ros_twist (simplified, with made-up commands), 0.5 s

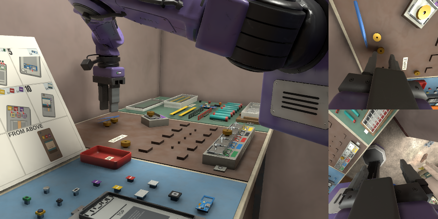R 338 -257 308, 0 0 -100, 0 -100 0, 94. L 602 284 64, -1 0 -100, -95 -31 1, 36. Base. Camera -241 587 252, 84 -50 -21, -50 -86 3

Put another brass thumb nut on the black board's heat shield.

right_twist: {linear: {x: 0.000, y: 0.000, z: 0.000}, angular: {x: 0.00, y: 0.00, z: 0.00}}
right_gripper: {position: 0.094}
left_twist: {linear: {x: 0.004, y: 0.002, z: -0.038}, angular: {x: 0.00, y: 0.00, z: 0.01}}
left_gripper: {position: 0.036}
cmd_vel: {linear: {x: 0.000, y: 0.000}, angular: {z: 0.000}}
